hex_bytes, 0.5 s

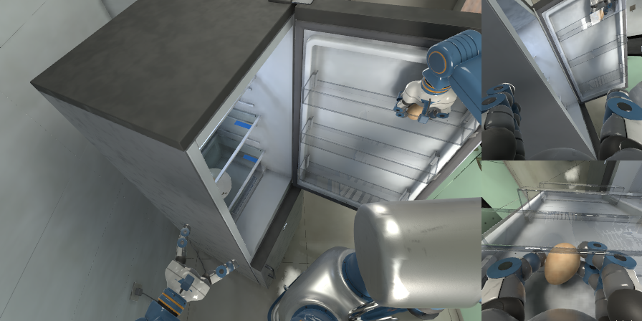R 400 584 515, 13 97 23, -86 0 50, 39, tips 0 -31 116, 16 29 117, -16 31 117. L -182 635 181, 50 11 86, 78 36 -51, 115, tips 0 72 116, 15 -71 117, -15 -71 117. Camera 1168, -13 82 56, 99 15 0

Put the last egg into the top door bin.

7FB7A67977FB7C07E37B68007908017F68798027FE86F802800800800800800800000800800800800800800800800800
